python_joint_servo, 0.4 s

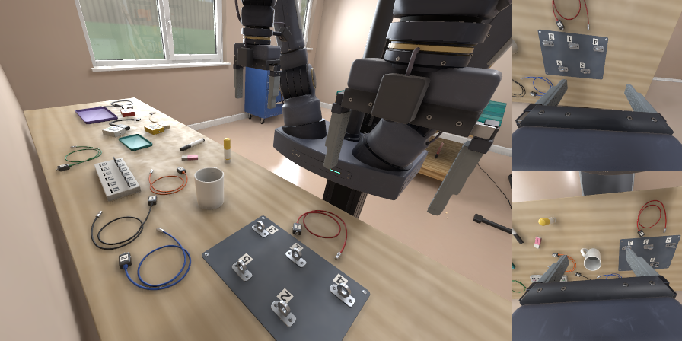R joints -23 10 4 109 -19 71 36, 358 -119 289, 0 0 -100, 0 100 0, 110. L joints -4 26 0 78 -21 78 9, 514 249 292, 0 0 -100, 0 100 0, 110. Torso joints 541. Base. Camera 781 305 426, -62 -60 -51, -71 70 5
right.servo_j([-0.410, 0.179, 0.075, 1.902, -0.340, 1.248, 0.624])
right.gripper.move(0.110)
left.servo_j([-0.070, 0.460, 0.004, 1.357, -0.358, 1.365, 0.154])
left.gripper.move(0.110)
torso.move(0.541)
base.move(0.000, 0.000, 0.000)

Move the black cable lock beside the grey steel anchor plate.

right.servo_j([-0.408, 0.173, 0.074, 1.907, -0.339, 1.247, 0.621])
left.servo_j([-0.074, 0.456, 0.004, 1.361, -0.360, 1.365, 0.159])
base.move(0.026, 0.036, -0.016)
